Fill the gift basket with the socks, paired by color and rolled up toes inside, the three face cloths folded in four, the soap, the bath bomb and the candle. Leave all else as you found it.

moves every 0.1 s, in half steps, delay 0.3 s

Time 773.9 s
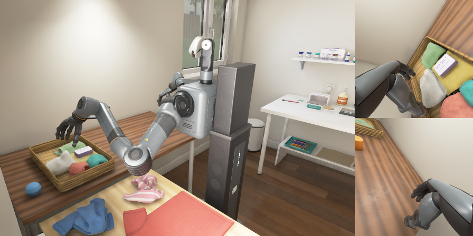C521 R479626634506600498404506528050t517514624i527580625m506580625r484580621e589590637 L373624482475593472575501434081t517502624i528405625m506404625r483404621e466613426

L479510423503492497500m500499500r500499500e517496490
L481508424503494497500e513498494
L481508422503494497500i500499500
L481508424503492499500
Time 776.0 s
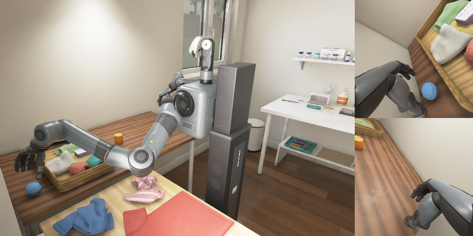C521 R479625634506600498404506528050t517514624i527580625m506580625r484580621e589589637 L355637439483595475583500444083t517503624i528404625m506403625r483403621e467614426

L492538499i500501500m500501500
L496542500i500501500r500501500
L498544499t500495500i500502500m500502500
L499542497t500499500i500501500m500501500
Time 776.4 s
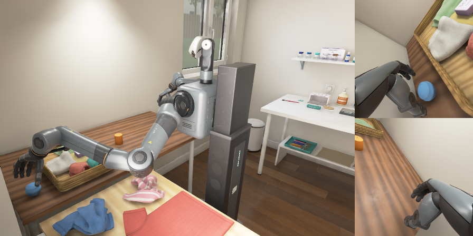C521 R479625634506600498404506528050t517514624i527580625m506580625r484580621e589589637 L353645438483595475583500443082t517502624i528404625m506404624r483404621e466616428

L498526499
hold
hold
hold
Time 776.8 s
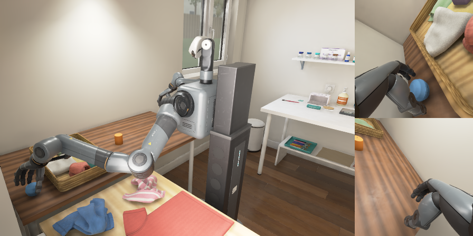C521 R479625634506600498404506528050t517514624i527580625m506580625r484580621e589589637 L352654438483595475583500444078t517499624i528406625m506405624r483405621e467618429

Lt500495500i499505500m500506500r500505500
Lt500489500i499511500m500511500r501510500
Lt500489500i499512500m500512500r501511500
Lt500489500i499512500m500512500r501511500
Lt500490500i499510500m500510500r501511500
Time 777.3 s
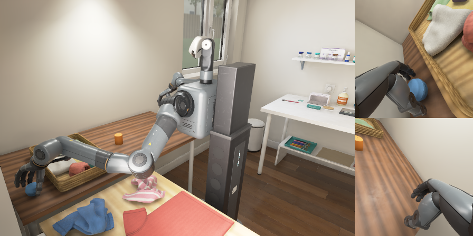C521 R479625634506600498404506528050t517514624i527580625m506580625r484580621e589589637 L352655438482595475582500443077t517500624i528407625m506406624r483406621e467619429

Lt500492500i500505500m500505500r500505500
Lt500501500i500501500m500499500r501506500
Lt501498500i500503500m500499500
Lt501494499i500505499
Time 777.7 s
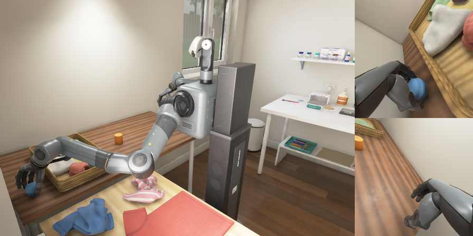C521 R479625634506600498404506528050t517514624i527580625m506580625r484580621e589589637 L352655438482595475582500443051t517488624i527420625m506421625r484420621e467619429

hold
Lt501492499i499506499m500503499r500502500
Li499507500r500503500
Lm500503500
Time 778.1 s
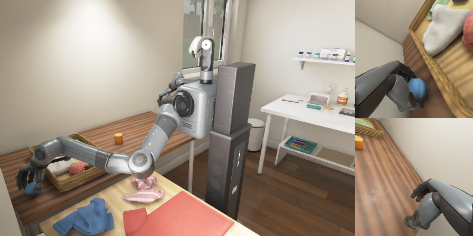C521 R479625634506600498404506528050t517514624i527580625m506580625r484580621e589589637 L352655438483595475582500443050t517487624i527421625m506422624r485426621e467619429

hold
hold
L500486500
L500470500
L500450500
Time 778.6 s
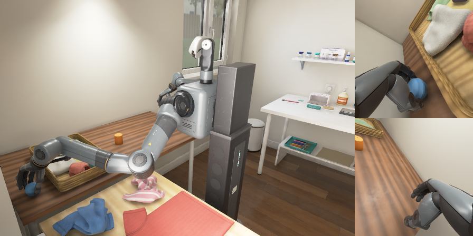C521 R479625634506600498404506528050t517514624i527580625m506580625r484580621e589589637 L352655438482595475582500443048t517487623i526421625m506424624r485429621e467619429

L502436501
L502438507
L500450515
L498456516
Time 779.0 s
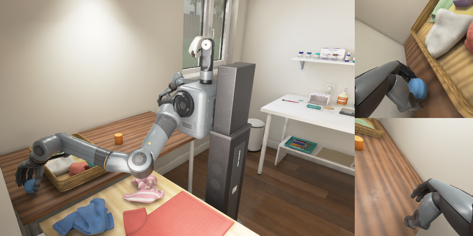C521 R479626634506600498404507528050t517514624i527580625m506580625r484580621e589589637 L352650438483595475583500444048t517487623i526421625m506424624r485429621e466617429

L499460519
L496468533
L491476544
L488482551
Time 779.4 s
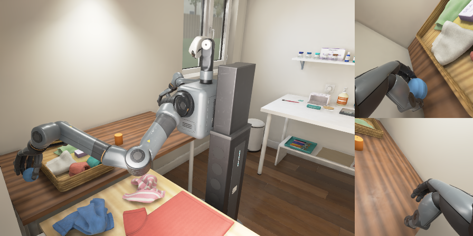C521 R479625634506600498404506528050t517514624i527580625m506580625r484580621e589589637 L352638441483595475583500444048t517487623i526421625m506424624r485429621e464614427

L489484554
L487492555
L482498557
L479500558
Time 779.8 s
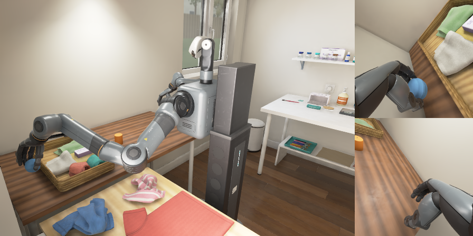C521 R479626634506600499404506528050t517514624i527580625m506580625r484580621e589589637 L350632451483595475583500444048t517487623i526421625m506424624r485429621e459611429

L481500559
L481500559
L481500559
L480500561
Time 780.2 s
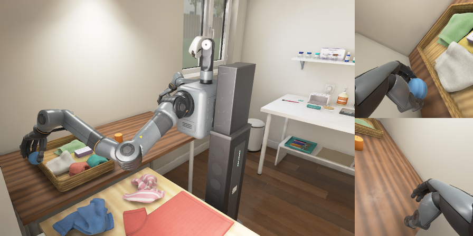C521 R479625634506600499404506528050t517514624i527580625m506580625r484580621e589589637 L346632462483595474583500444048t517487623i526421625m506424624r485429621e454611432

L480502561
L481500559
L481500559
L481500559
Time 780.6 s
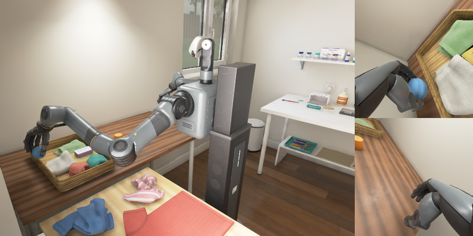C521 R479625634506600499404506528050t517514624i527580625m506580625r484580621e589589637 L342632475483595474583500444048t517487623i526421625m506424624r485429621e448610437

L482502557
L481506553
L483512549
L484516547
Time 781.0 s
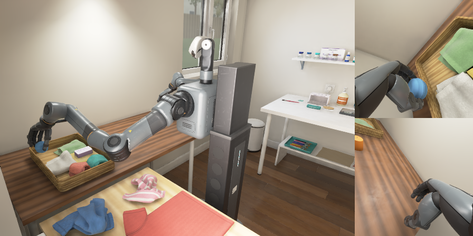C521 R479625634506600499404506528050t517514624i527580625m506580625r484580621e589589637 L338632488483595474583500444048t517487623i526421625m506424624r485429621e441609445

L484520545
L483536536
L488550525
L493538512
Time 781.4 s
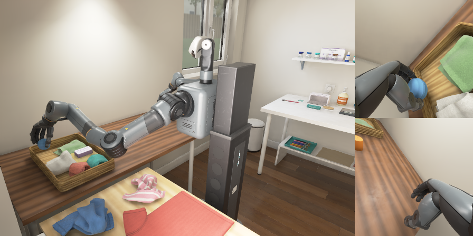C521 R479625634506600499404506528050t517514624i527580625m506580625r484580621e589589637 L334635499483595474583500444048t517487623i526421625m506424624r485429621e436610452

L499512504
hold
hold
hold
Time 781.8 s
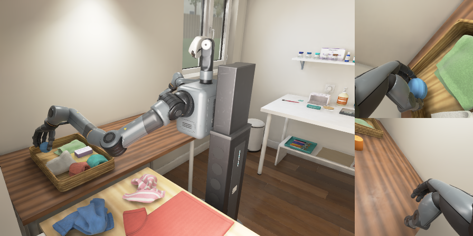C521 R479626634506600498404507528050t517514624i527580625m506580625r484580621e589589637 L331643505483595474582500443048t517487623i526421625m506424624r485429621e434612458

hold
L500514500
L501530503
L501538503
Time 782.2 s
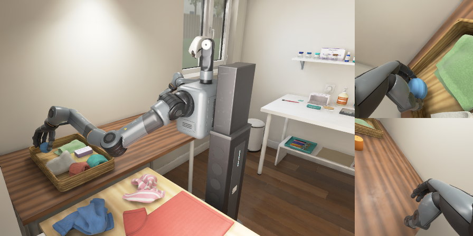C521 R479626634506600498404506528050t517514624i527580625m506580625r484580621e589589637 L331643505482595474582500443048t517487623i526421625m506424624r485429621e434612458

L501534503
L500520500
hold
hold
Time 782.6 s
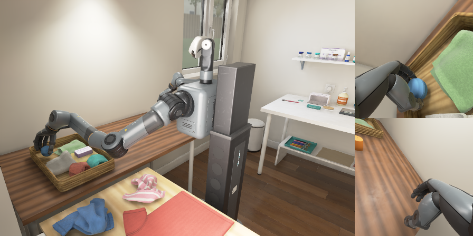C521 R479626634506600498404506528050t517514624i527580625m506580625r484580621e589589637 L331649505482595474582500443048t517487623i526421625m506424624r485429621e435614458

L502498501
hold
L500502500
L500504500
hold
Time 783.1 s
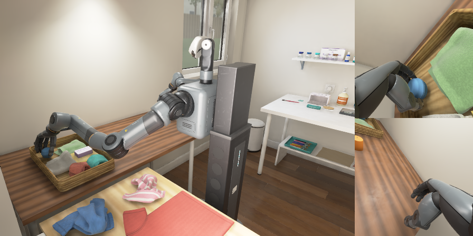C521 R479626634506600498404506528050t517514624i527580625m506580625r484580621e589589637 L331651505482595474582500443048t517487623i526421625m506424624r485429621e436615459

L500504500
L500504500
L502504501
L502504501
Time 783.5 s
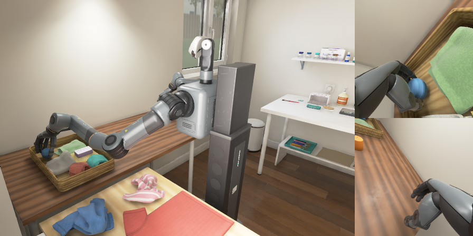C521 R479626634506600498404506528050t517514624i527580625m506580625r484580621e589589637 L331652505482595474582500443048t517487623i526421625m506424624r485429621e436615459

L502504501
L500504500
L500504500
L500504500
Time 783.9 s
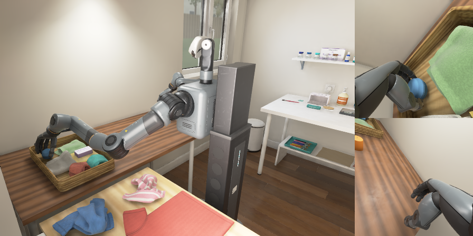C521 R479626634506600498404506528050t517514624i527580625m506580625r484580621e589589637 L331653505482595474582500443048t517487623i526421625m506424624r485429621e436616459

L500504500
L500504500
L500500500
hold
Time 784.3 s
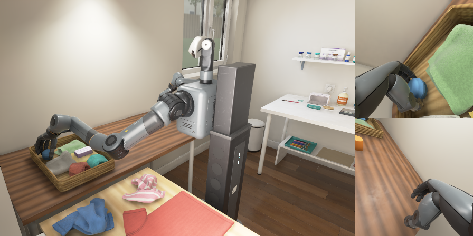C521 R479626634506600498404506528050t517514624i527580625m506580625r484580621e589589637 L331654505482595474582500443048t517487623i526421625m506424624r485429621e436616459

hold
hold
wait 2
Lt502492500m500502499
L500500500501500498500t501496500i500503500m500501500
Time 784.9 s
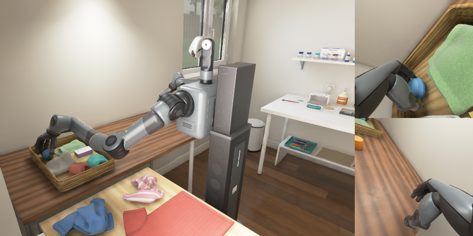C521 R479626634506600498404506528050t517514624i527580625m506580625r484580621e589589637 L331654505482595475582500443048t517488623i526421625m506424624r485429621e436616459

Lt499500500i500499500m500499500
Lt500501500r500499500
Lt500502500i500498500m500498500r500498500
Lt500502500i500498500m500497500r500497500
Lt500503500i500497500m500496500r500496500
